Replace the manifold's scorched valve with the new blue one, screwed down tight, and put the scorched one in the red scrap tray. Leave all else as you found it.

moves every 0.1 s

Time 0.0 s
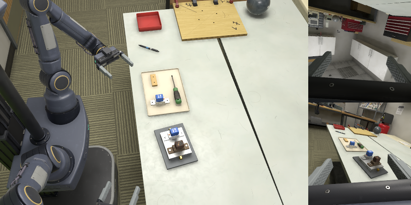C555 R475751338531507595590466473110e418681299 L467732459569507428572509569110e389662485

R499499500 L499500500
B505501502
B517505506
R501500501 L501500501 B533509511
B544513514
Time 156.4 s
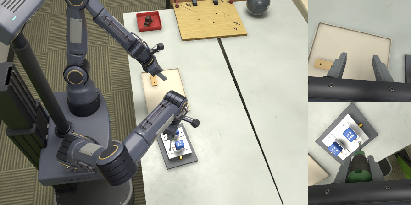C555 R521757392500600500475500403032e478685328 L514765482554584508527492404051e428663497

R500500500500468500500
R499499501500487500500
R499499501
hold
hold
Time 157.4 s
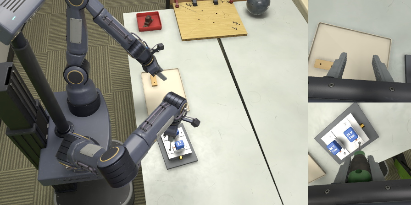C555 R521758392500600500465501406032e477685328 L514765482554584508527492404051e428663497

R498501500500554500500e494489508
R499501500500555501500
R499501500501556501500
R498501500500556500500
R498501500500556500500
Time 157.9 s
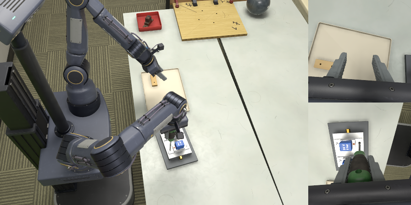C555 R520758392500600500403500477032e473679333 L514765482554584508527492404051e428663497

R498501500500556500500e494492508
R498501500501554500500
R498501500501554500500
R499501501500555500500
R499501501500555500500
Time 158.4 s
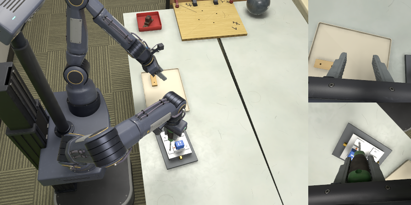C555 R520758392500600500427500568032e470674338 L514765482554584508527492404051e428663497

R499501501500556500500
R499501501501554500500
R499501501501555500500e498496506
R500501501500556500500
R500501501500554500500
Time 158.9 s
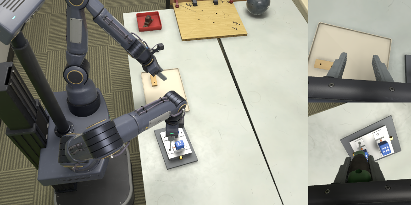C555 R520758393500600500516500599032e468671342 L514765482554584508527492404051e428663497

R500501500501555500500
R499501500501554499500
R500501500500556500500
R500501500500554500500
R500501500500554500500e498498506
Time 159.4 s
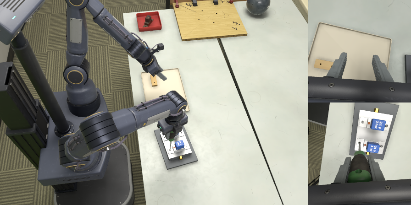C555 R521758393500600500591500542032e466668347 L514765482553584508527492404051e428663497

R499501500500551499500
R499498500500534500500
R499495499500510500500
R499494500500481500500
R499496500500459500500
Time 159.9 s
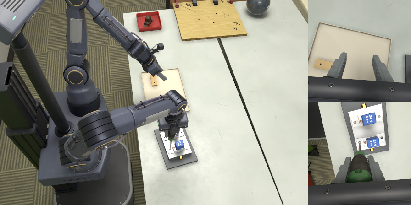C555 R520757393500600500597500524032e464667348 L514765482554584508527492404051e428663497

R499499500500448500500
R499499499500446500500
R498499499500447500500
R498499500500447500500e505506490
R498500500500445500500
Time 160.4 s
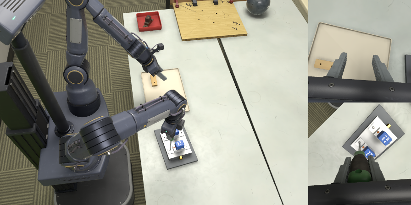C555 R520757393500600500535500594032e466669344 L514765482554584508527492404051e428663497

R499500499500446500500
R499499499500445500500
R499499499500446499500
R499499499500445499500
R499499499500445500500e507508490
